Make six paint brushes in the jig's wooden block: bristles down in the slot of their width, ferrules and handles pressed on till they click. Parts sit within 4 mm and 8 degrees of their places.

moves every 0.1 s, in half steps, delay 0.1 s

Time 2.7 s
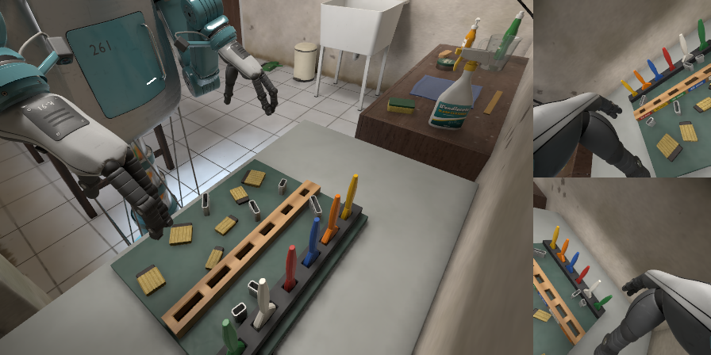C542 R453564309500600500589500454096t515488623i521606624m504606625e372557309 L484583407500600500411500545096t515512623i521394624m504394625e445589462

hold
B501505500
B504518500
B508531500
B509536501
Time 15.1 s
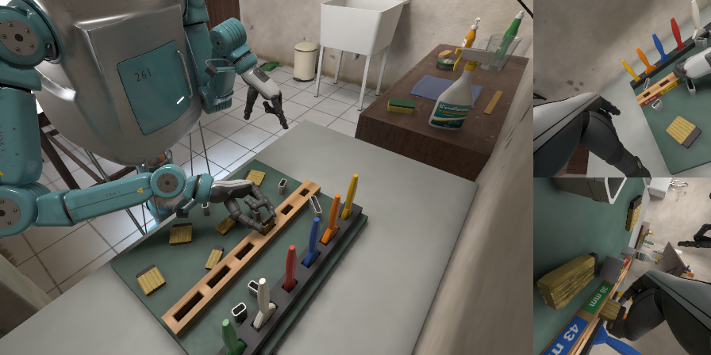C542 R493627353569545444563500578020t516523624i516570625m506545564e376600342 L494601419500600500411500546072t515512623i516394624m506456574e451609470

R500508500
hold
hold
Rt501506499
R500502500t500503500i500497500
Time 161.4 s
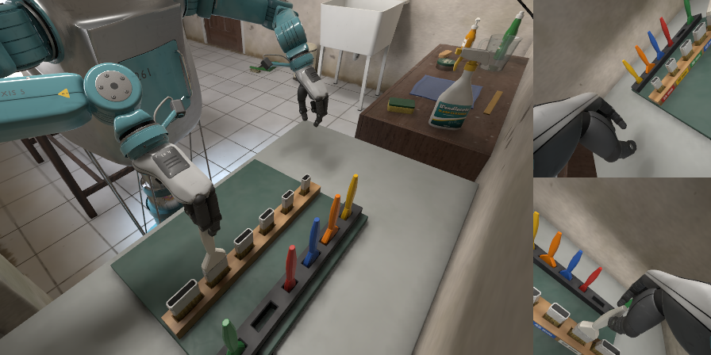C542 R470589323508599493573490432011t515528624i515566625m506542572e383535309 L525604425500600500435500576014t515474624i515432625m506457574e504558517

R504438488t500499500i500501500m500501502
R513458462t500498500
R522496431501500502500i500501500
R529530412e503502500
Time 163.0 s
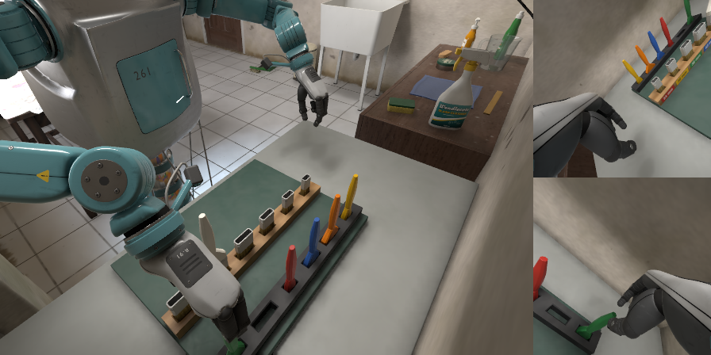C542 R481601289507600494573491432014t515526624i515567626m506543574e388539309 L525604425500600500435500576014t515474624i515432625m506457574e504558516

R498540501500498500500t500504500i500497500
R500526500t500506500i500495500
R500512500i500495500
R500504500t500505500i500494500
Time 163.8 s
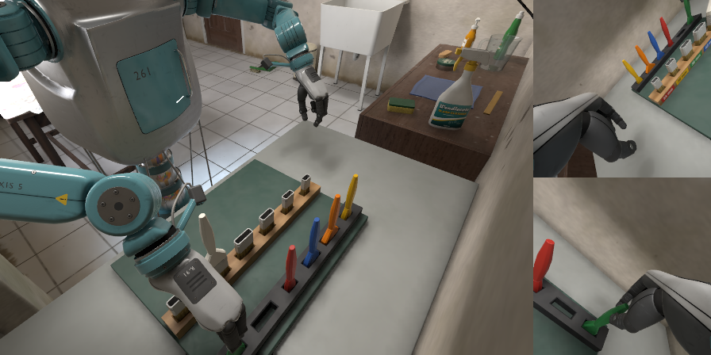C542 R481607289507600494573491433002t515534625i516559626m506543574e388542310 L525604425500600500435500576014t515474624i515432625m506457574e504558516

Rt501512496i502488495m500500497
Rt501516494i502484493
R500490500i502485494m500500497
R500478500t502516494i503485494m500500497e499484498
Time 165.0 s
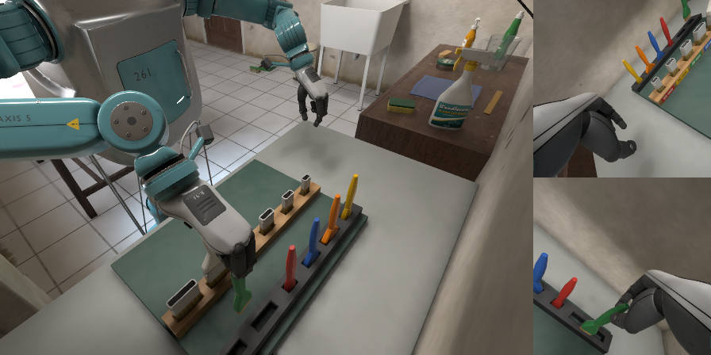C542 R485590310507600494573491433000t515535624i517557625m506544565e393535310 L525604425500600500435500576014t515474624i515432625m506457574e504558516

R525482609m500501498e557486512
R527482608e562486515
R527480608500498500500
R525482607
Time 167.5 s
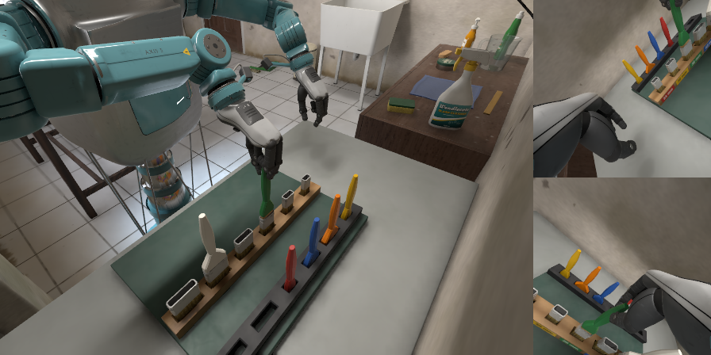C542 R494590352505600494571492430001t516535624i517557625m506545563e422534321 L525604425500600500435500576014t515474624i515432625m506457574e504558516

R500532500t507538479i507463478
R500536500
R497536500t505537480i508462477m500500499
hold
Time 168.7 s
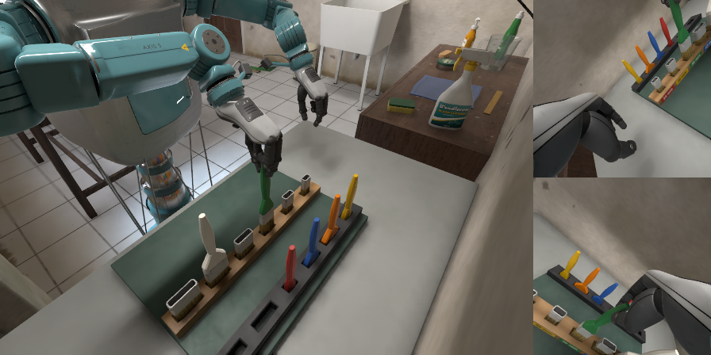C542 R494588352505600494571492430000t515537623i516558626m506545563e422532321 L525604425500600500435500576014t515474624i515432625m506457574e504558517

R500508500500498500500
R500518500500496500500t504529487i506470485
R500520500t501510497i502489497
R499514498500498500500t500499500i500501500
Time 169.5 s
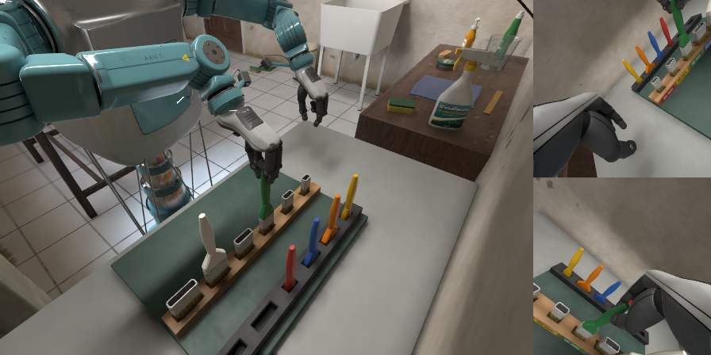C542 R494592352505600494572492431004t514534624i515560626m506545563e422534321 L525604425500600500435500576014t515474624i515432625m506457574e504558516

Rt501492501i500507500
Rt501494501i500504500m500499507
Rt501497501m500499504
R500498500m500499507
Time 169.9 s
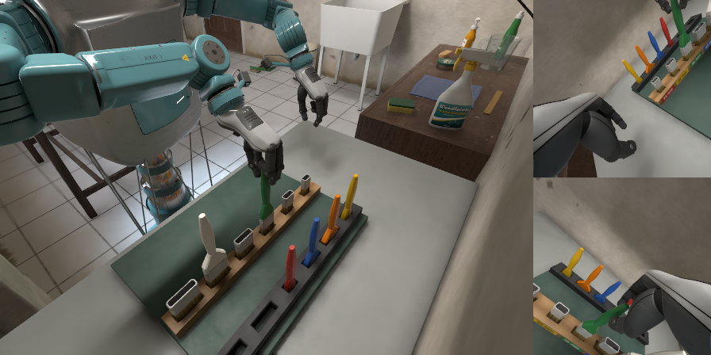C542 R494592352505600494572492431013t515528624i515566626m506544567e422534321 L525604425500600500435500576014t515474624i515432625m506457574e504558516

R501490502t500501500m500500505
R504478502m500500505
R503468500
R503460498
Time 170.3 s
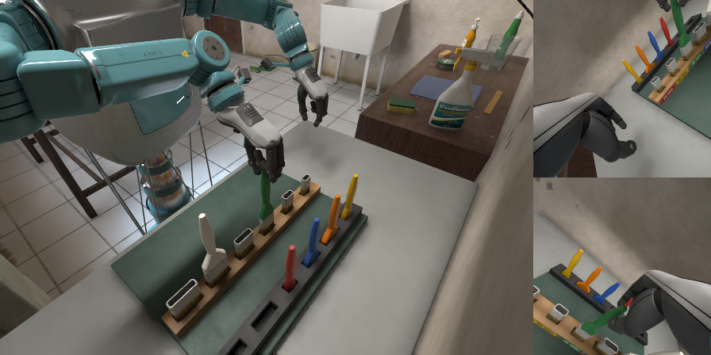C542 R494589352505600494572492431012t515528625i515566625m507543573e422532321 L525604425500600500435500576014t515474624i515432625m506457574e504558516

R517458486
R535464470t500498500i500501500
R554498455500498500500e509498506
R566534442e516516509
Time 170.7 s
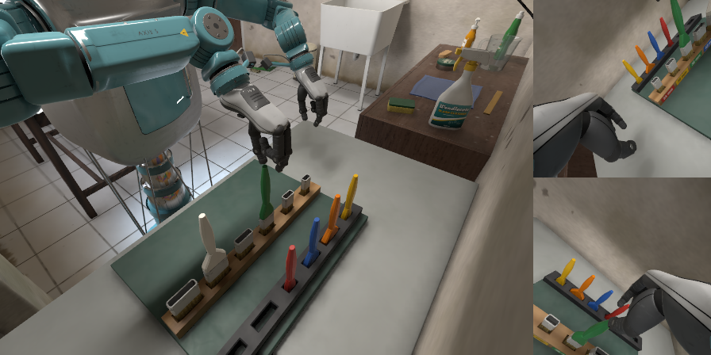C542 R500581348505600494572492431013t515527624i515567625m507543574e422530322 L525604425500600500435500576014t515474624i515432625m506457574e504558516

R570556439500498497500e520530511
R566560444e525536514
R551556455e519532513
R534548469499498498500
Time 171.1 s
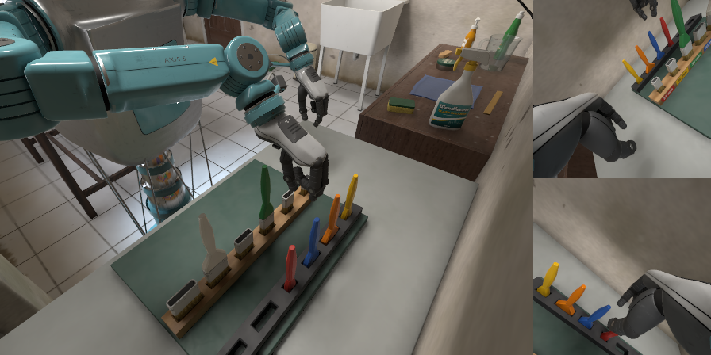C542 R514592336506600495573492432014t515526624i515567626m507543574e427536325 L525605425500600500435500576014t515474624i515432625m506457574e504558516

R519528485
hold
hold
hold
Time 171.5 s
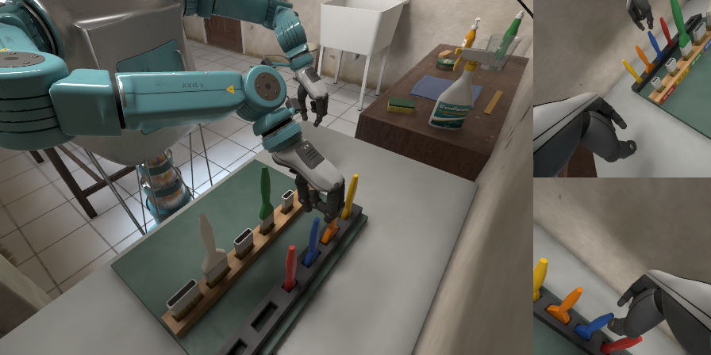C542 R517597333506600494574492433014t515526624i515567626m507543574e428538326 L525604425500600500435500576014t515474624i515432625m506457574e504558516

R499524498
R499544498
R500550500
R500540500t500504500i500497500
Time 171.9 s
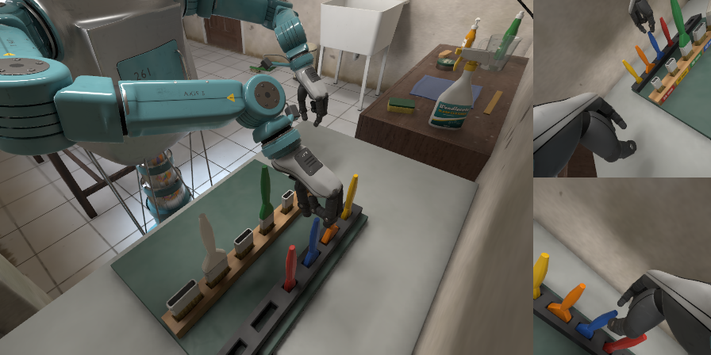C542 R517603333506600494573491433014t515526624i515567626m507543574e429542326 L525604425500600500435500576014t515474624i515432625m506457574e504558516

R500526500t500506500i500495500
R500512500i500495500
Rt500505500i500494500
Rt500505500i500494500
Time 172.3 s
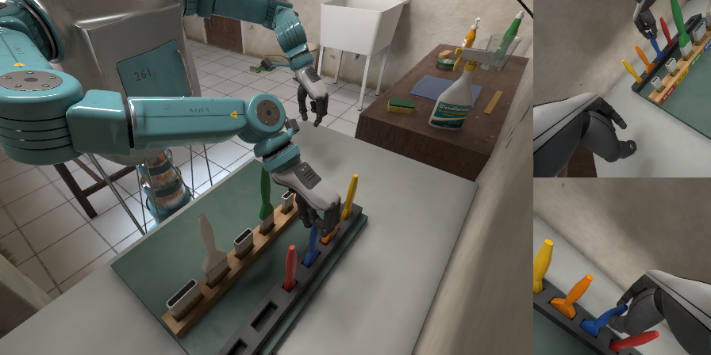C542 R517607333506600494573491433007t515531625i515563626m507543574e429544327 L525604425500600500435500576014t515474624i515432625m506457574e504558516

Rt500505500i500494500
Rt500505500i501494500
Rt500505498i501494498
Rt501511496i502488495m500500497
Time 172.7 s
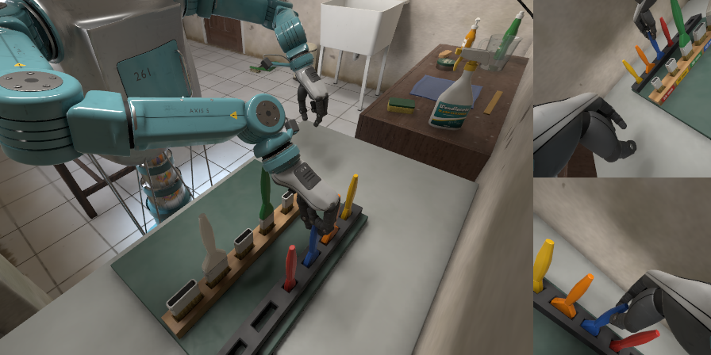C542 R517607333506600494573491433002t515534625i516559627m507543574e429544327 L525604425500600500435500576014t515474624i515432625m506457574e504558516

R500500500t502516494i503484493
R500490500i503485494m500500497
R500478500t502517494i503485494m500500497
R500468500m500500497e498478497
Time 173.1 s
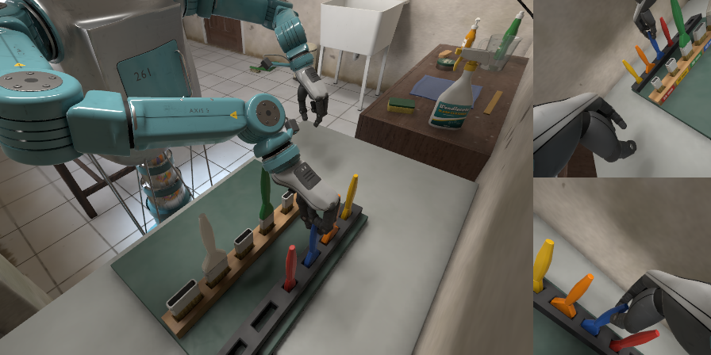C542 R517606333506600494573491433000t515535624i517557625m507544571e429543326 L525604425500600500435500576014t515474624i515432625m506457574e504558516

R497460500m500500497e497472495
R487446502
R469438505m500500497
R440446508
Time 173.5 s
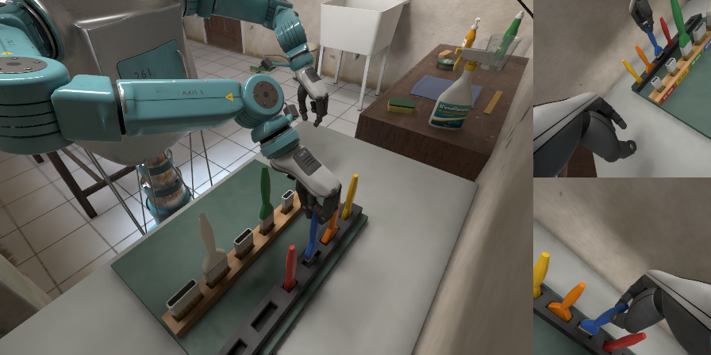C542 R515596333507600494573491433000t515535624i517557625m507544567e426537324 L525605425500600500435500576014t515474624i515432625m506457574e504558516

R415460511
R403466514m500500497e429476461
R403470514e431474468
R411476513501498502500
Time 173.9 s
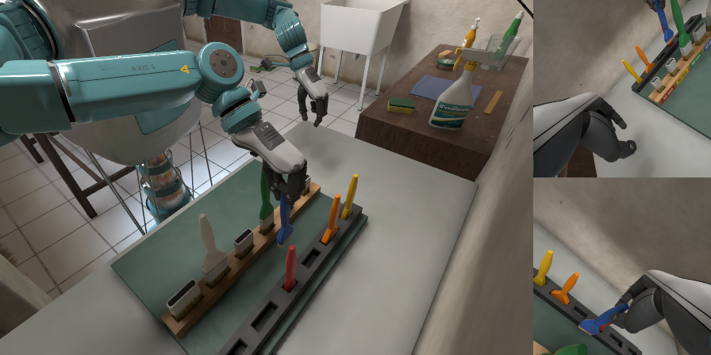C542 R497587336507600494574491433000t515535624i517557625m507544564e411532316 L525604424500600500435500576014t515474624i515432625m506457574e504558517

R425484511t503516495m500501499
R449500507
R471514503
R487514502
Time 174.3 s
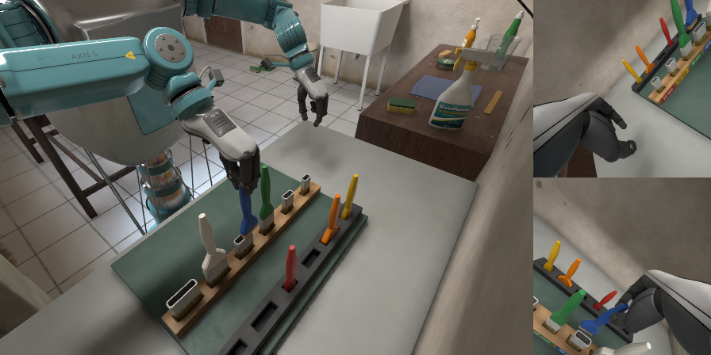C542 R483585338507600494574491434001t516535624i517557625m507545563e403532312 L525604425500600500435500576014t515474624i515432625m506457574e504558517

hold
hold
hold
R501504502498506504500
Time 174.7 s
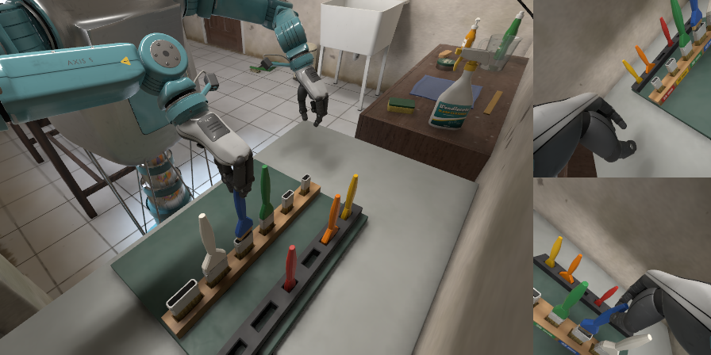C542 R482587338507600495574491433001t516535624i517557625m507545563e402533312 L525604425500600500435500576014t515474624i515432625m506457574e504558516

R500506503497512507500
R500508503
R500508500500504500500
R499510498500502500500
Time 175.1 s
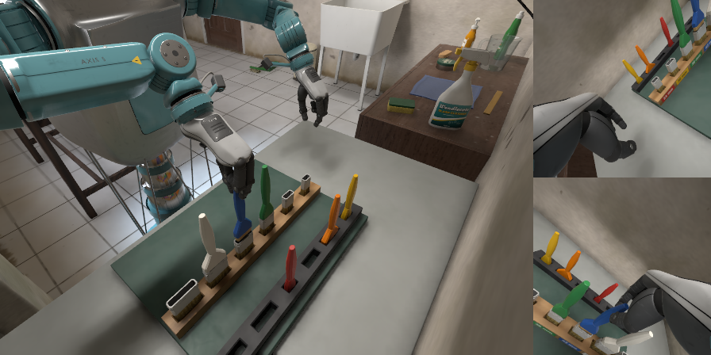C542 R482588338504600493570493429001t516535624i517557625m507545563e405533313 L525604425500600500435500576014t515474624i515432625m506457574e504558516

R499510498
R500506500
hold
hold
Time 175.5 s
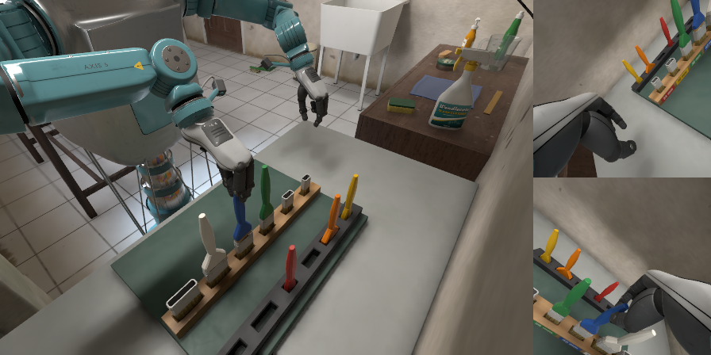C542 R482590338503600493570493429001t516535624i517557625m507545563e406533313 L525604425500600500435500576014t515474624i515432625m506457574e504558516

R500512500t504526489i503475489m500500501
R500524500t506538480i507464479
R500532500t506539479i507463478
R498538501i507463477
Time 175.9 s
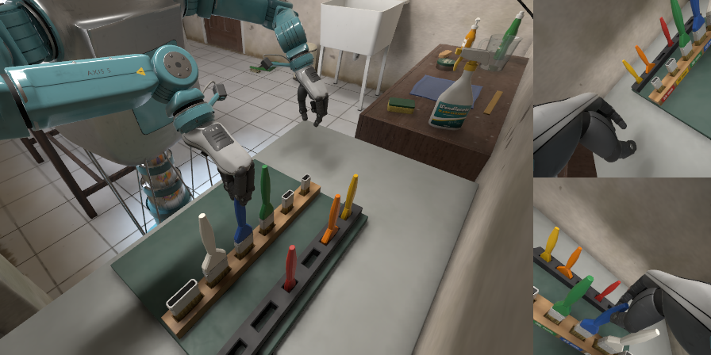C542 R482592338504600493570492429000t515537624i516557625m507545563e406535313 L525604425500600500435500576014t515474624i515432625m506457574e504558516

R498538501m500500499
R496534501t506537480i508462477
R497506500
R496488501e496486498
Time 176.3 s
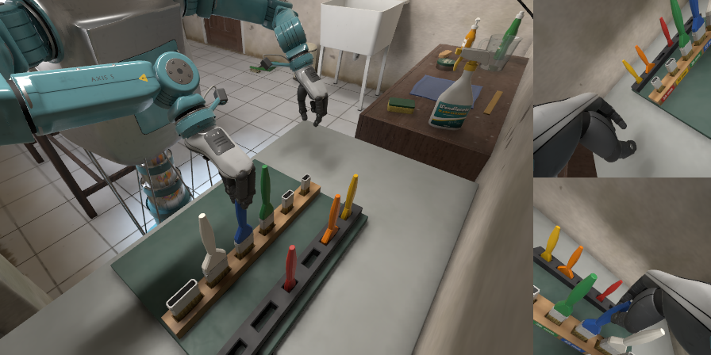C542 R482594338504600493570492429000t514536624i516558626m507545563e406536313 L525605425500600500435500576014t515474624i515432625m506457574e504558516

R499474498e497478500
R500462500
R498474501
R500490500
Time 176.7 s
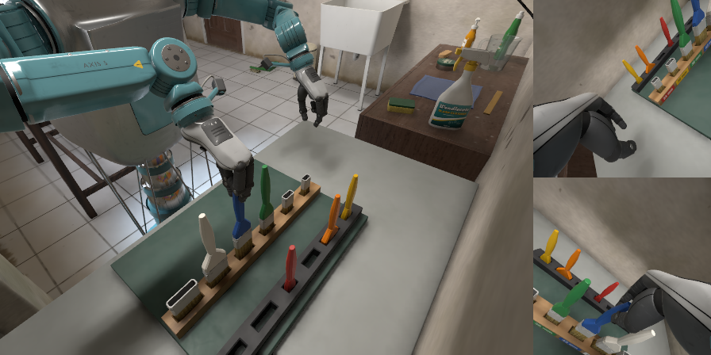C542 R482588338503600493570493429000t514536624i516558626m507545562e405532313 L525604425500600500435500576014t515474624i515432625m506457574e504558516

hold
hold
hold
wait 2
R500514500
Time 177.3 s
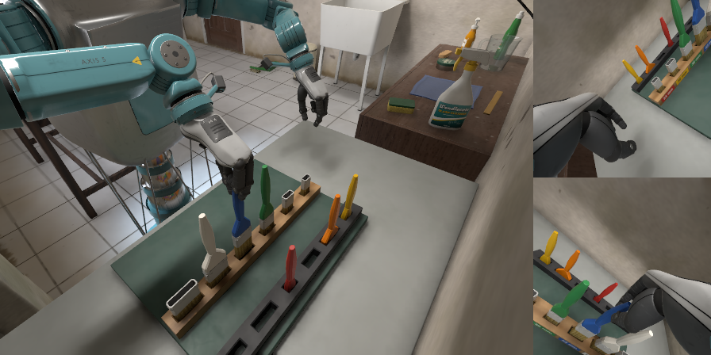C542 R482588338503600493570493429000t514536624i516558626m507545562e405532313 L525604425500600500435500576014t515474624i515432625m506457574e504558516

R498528501500498497500t505530486i506470485
R498528501t501511496i501489496
R500516500t500499500i500501500
R500508500t500499500
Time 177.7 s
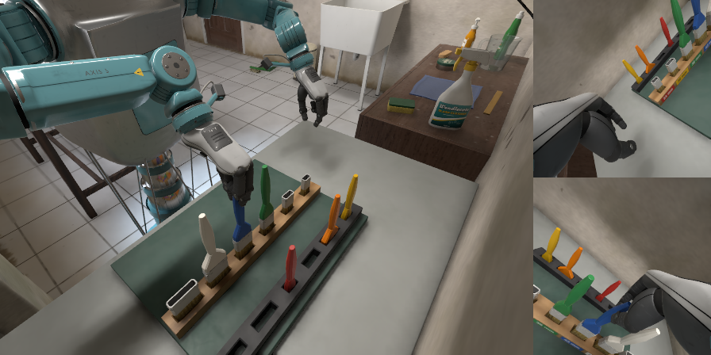C542 R482593338505600493571492430001t514535624i516558626m507545562e405535313 L525604424500600500435500576014t515474624i515432625m506457574e504558516

Rt500499500i500501500
Rt500498500i500501500
Rt501495500i500505500m500500502
Rt501493500i499507499
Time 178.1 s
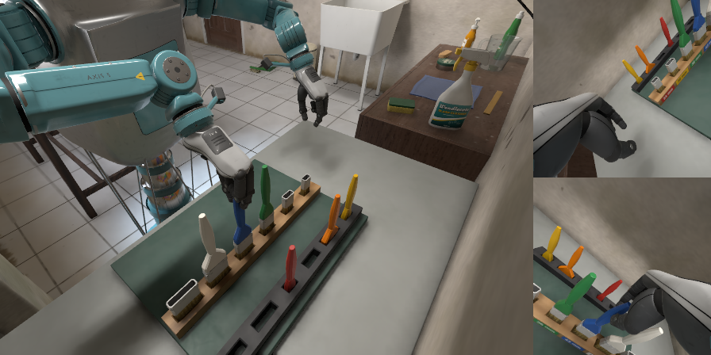C542 R482593338505600493571492430005t513532624i516561626m507545563e405535313 L525604425500600500435500576014t515474624i515432625m506457574e504558516

Rt501495500i499505499m500500505
Rt501498500m500497506
R500498500m499499508
R500490500i500499500m499500507
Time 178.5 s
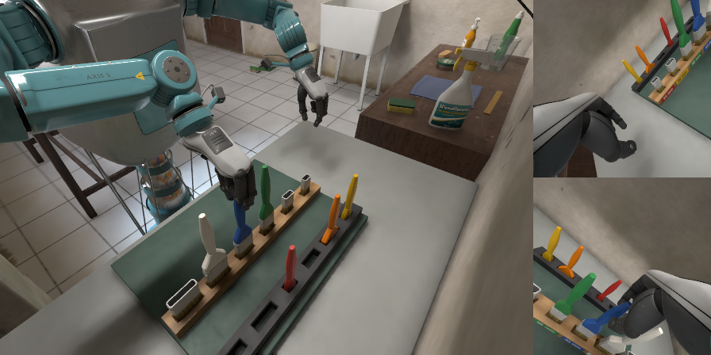C542 R482593338505600493571492430013t515527624i515567625m507543568e405535313 L525604425500600500435500576014t515474624i515432625m506457574e504558516

R503480500t500501500
R503468500
R504458499
R515450487
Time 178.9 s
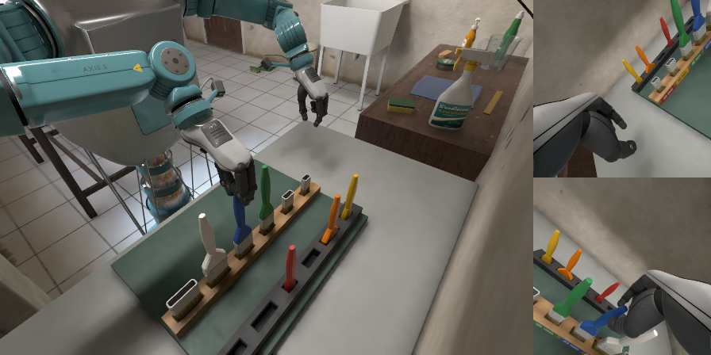C542 R482588338505600493571492430012t515528624i515566625m506543574e405533313 L525604425500600500435500576014t515474624i515432625m506457574e504558516

R531454471t500498500i500501500e505476504
R551490455500498500500e513492505
R566532444500496497500e522514507
R571556438e531526510
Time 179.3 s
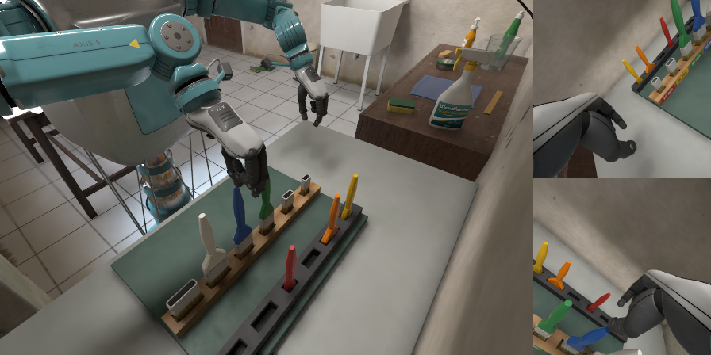C542 R491583331505600494571492430014t515526624i515567625m506544574e408531314 L525604425500600500435500576014t515474624i515432625m506457574e504558517

R568562440500498497500
R554558455
R537550469499498498500
R517530483499498498500
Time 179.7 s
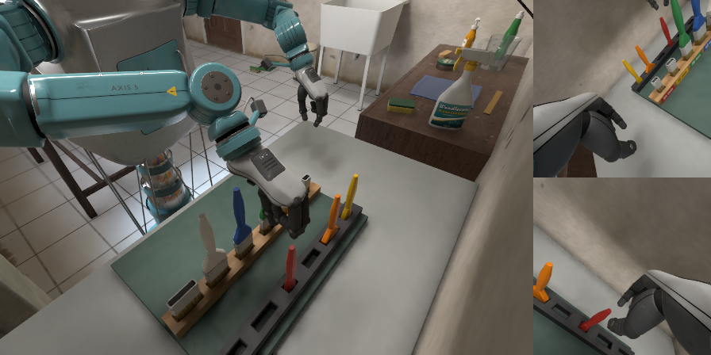C542 R503594320506600494572492431014t515526624i515567625m506544574e414537317 L525605425500600500435500576014t515474624i515432625m506457574e504558516

hold
R500502500
hold
R500504500
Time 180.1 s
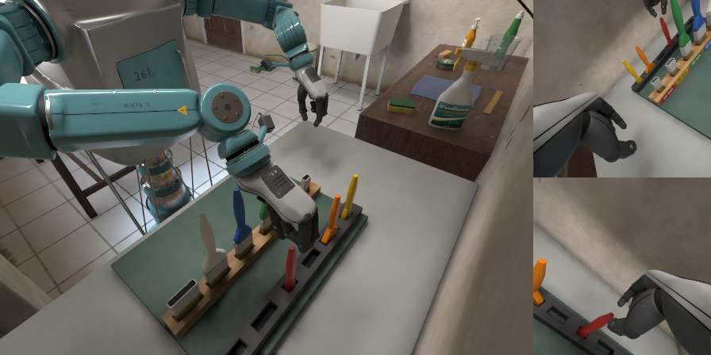C542 R505597319506600494573491432014t515526624i515567625m506544574e414538317 L525604425500600500435500576014t515474624i515432625m506457574e504558516

R500522500500498500500
R500542500
R502546499500498500500
R500540500t500503500i500498500
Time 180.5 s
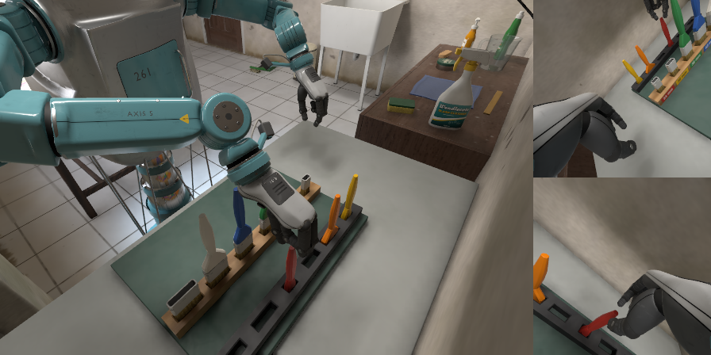C542 R505603319506600494573492432014t515526624i515567625m506544574e415541317 L525604425500600500435500576014t515474624i515432625m506457574e504558516

R500526500t500506500i500496500
R500514500
Rt500505500i500496500
Rt500504500i500496500
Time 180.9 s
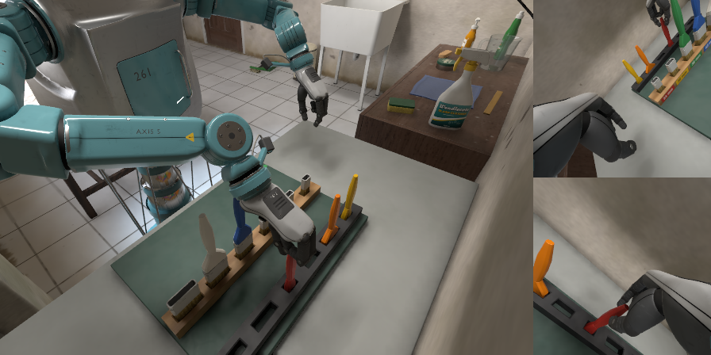C542 R505608319506600494573491433008t515531624i515564625m506544574e415543318 L525604425500600500435500576014t515474624i515432625m506457574e504558516

Rt500504500i500496500
Rt500504500i500495500
Rt500505500i500495500
Rt500503499i500497499
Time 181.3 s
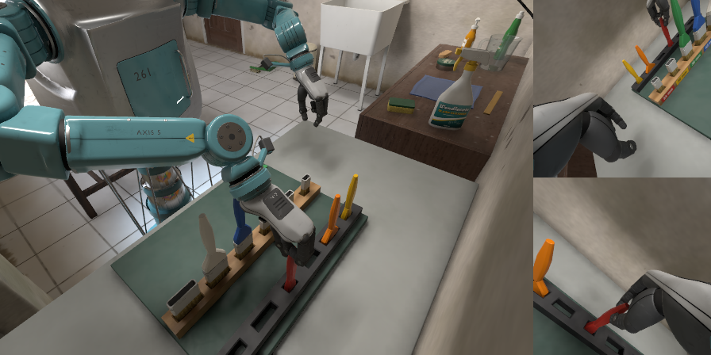C542 R505608319506600494573491433002t515535625i515560626m506544574e415543318 L525604425500600500435500576014t515474624i515432625m506457574e504558516

R500498500t501509497i502492497m500500498
R500490500t502515494i503486494m500500497
R500478500t502515494e499482498
R500466500t502516495i502485495m500500497
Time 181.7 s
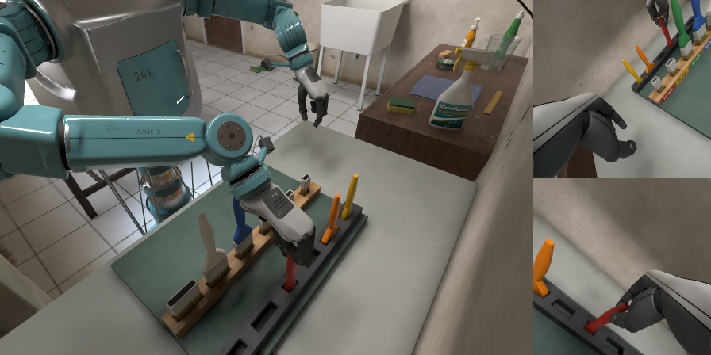C542 R505606319506600494573491433000t515536624i517559625m506544572e415542317 L525604425500600500435500576014t515474624i515432625m506457574e504558516

R501456504m500500497
R505448521m500500497
R511444544i502485494m500500497
R518456575
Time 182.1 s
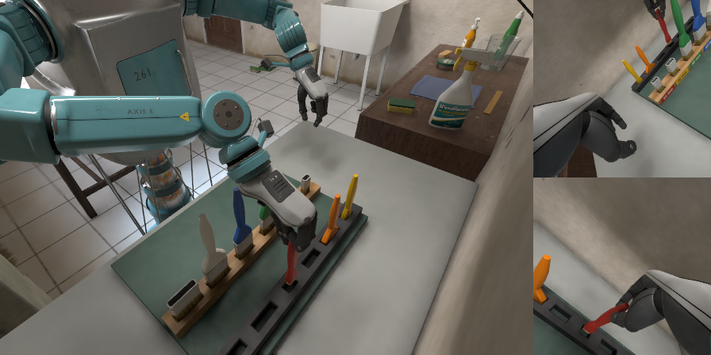C542 R506596321507600494573491433000t515536624i516559626m506544568e416537318 L525604424500600500435500576014t515474624i515432625m506457574e504558516

R521472597m500500497e548484527
R524480608e557484536
R525480607m500500497e559484542
R525480609e560490548
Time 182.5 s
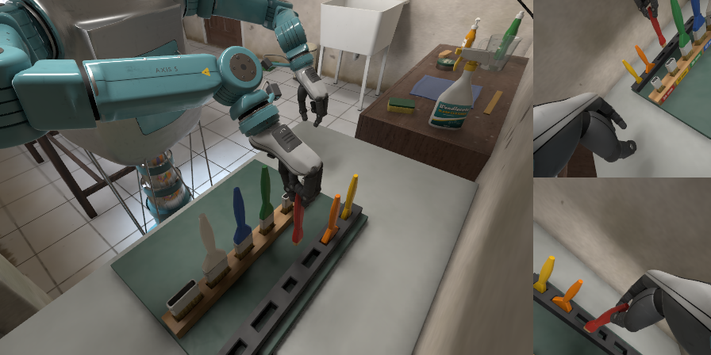C542 R510590342506600494573491433000t515536625i516558625m506544565e427534325 L525604425500600500435500576014t515474624i515432625m506457574e504558516

R525482609e563492556
R525482609m500501499e558488559
R524480605
R521484597
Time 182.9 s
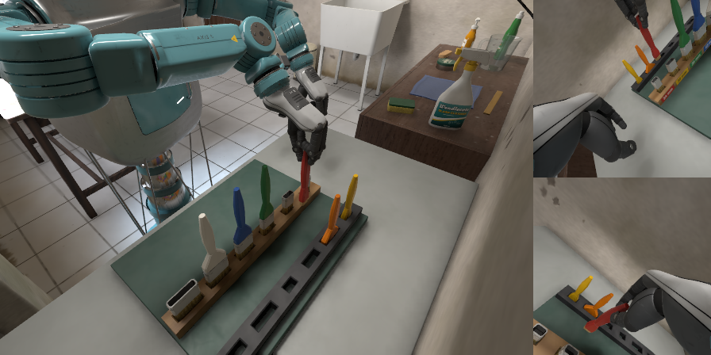C542 R515586365506600494573491433000t515536625i516558625m506545563e440532338 L525604424500600500435500576014t515474624i515432625m506457574e504558516

R519492584
R513506557500498500500
R507518531
R504516512
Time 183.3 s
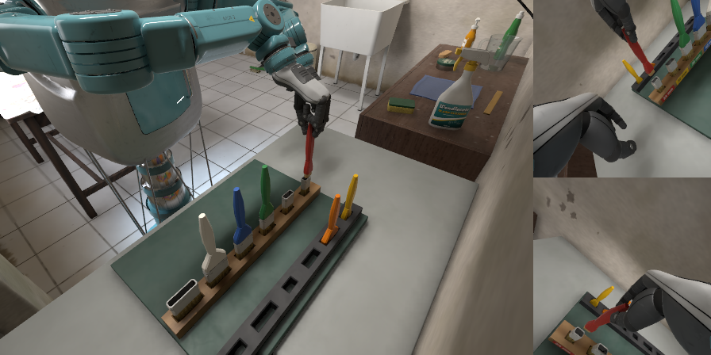C542 R518586381506600494574491433001t515536625i516558625m506545563e447533347 L525605425500600500435500576014t515474624i515432625m506457574e504558516

hold
hold
hold
R498502501502502503500
R498506501503504505500
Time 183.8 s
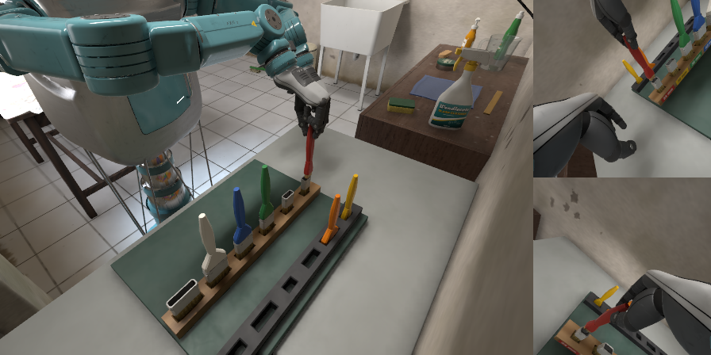C542 R519587382506600494574492433001t515536625i516558625m506545563e447534348 L525604425500600500435500576014t515474624i515432625m506457574e504558516

R498508501
R500508500
R499510498
R500510500
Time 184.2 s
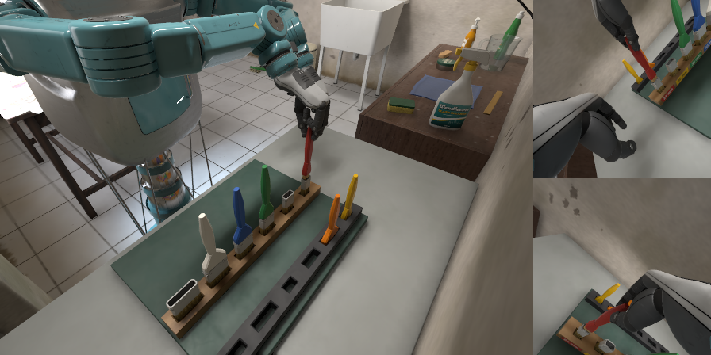C542 R518589382504600496573494432001t515536625i516558625m506545563e447535348 L525604425500600500435500576014t515474624i515432625m506457574e504558517

R500506500
hold
hold
R500510500t503525489i504476490e501498502
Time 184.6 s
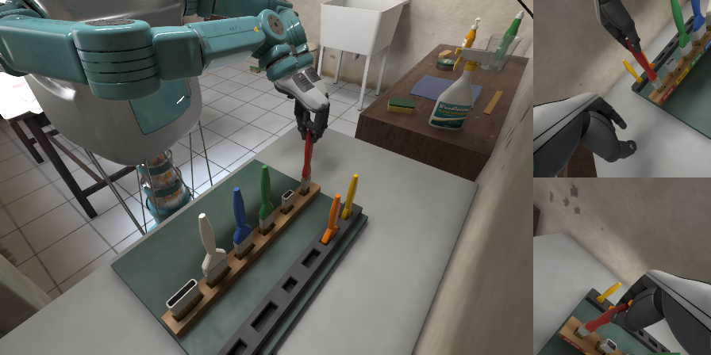C542 R518590382504600495573494432001t515536625i516558625m506545563e447535348 L525604425500600500435500576014t515474624i515432625m506457574e504558517

R500524500t505537480i507465480
R500532500t506538479i507464479
R498536501t506538479i507463478
R497538500
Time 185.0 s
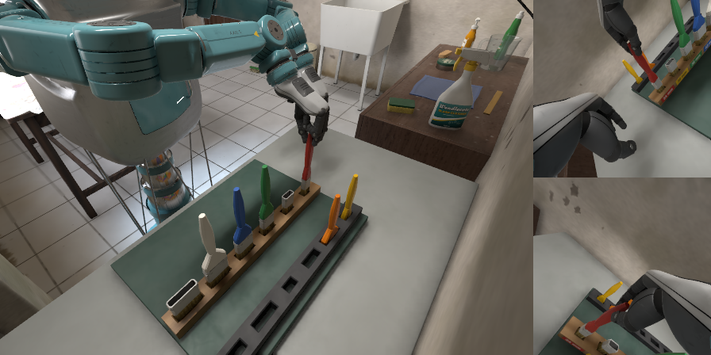C542 R519592382505600495573493432000t515538624i516559625m506545563e447536349 L525604425500600500435500576014t515474624i515432625m506457574e504558517

R497534500
R496516498
R496498498
R499482498
